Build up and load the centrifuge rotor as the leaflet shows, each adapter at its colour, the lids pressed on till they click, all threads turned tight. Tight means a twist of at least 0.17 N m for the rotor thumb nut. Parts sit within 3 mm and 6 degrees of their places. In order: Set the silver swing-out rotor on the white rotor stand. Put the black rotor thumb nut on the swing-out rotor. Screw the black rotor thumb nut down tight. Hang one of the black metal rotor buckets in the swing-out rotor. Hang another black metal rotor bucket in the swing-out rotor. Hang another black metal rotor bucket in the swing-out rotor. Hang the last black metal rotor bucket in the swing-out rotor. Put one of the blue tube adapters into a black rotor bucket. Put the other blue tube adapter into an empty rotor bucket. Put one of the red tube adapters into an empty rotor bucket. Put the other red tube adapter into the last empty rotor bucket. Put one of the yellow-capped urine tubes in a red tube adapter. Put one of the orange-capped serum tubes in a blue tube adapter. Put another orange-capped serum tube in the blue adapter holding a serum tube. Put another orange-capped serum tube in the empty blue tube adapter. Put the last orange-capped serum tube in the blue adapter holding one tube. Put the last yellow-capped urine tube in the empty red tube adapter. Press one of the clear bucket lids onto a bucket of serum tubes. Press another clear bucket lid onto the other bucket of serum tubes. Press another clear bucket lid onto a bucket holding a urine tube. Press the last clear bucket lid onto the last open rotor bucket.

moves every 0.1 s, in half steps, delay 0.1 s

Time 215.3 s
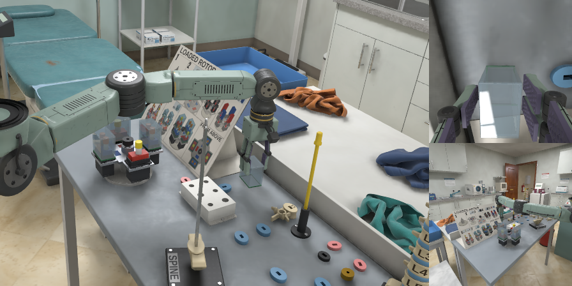C529 R551679552500600500409500459049e463622532

hold
hold
hold
hold
hold
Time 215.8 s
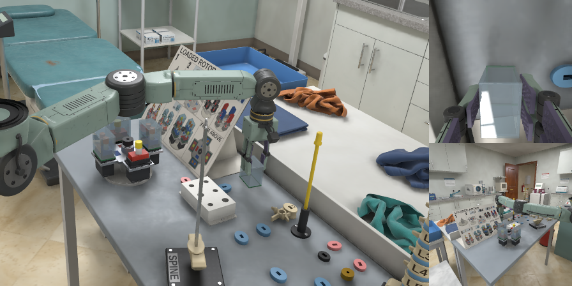C529 R551679552500600500409500459041e463622532

hold
hold
hold
hold
R500486500
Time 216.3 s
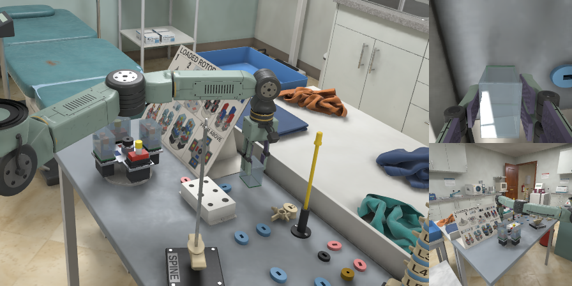C529 R551679552500600500409500459040e463622532

R501470497
R497446486500504500500
R491434471500508500500
R481440452500518500500
R474454435498528501500
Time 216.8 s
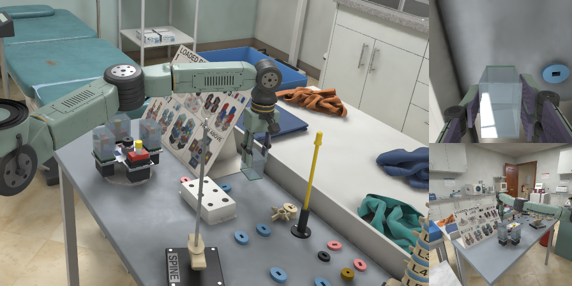C529 R550670550500600500408501462040e462617532

R471472432499530503500
R470480437499528503500
R461480440498530501500
R443474439498536501500
R428468449498538501500
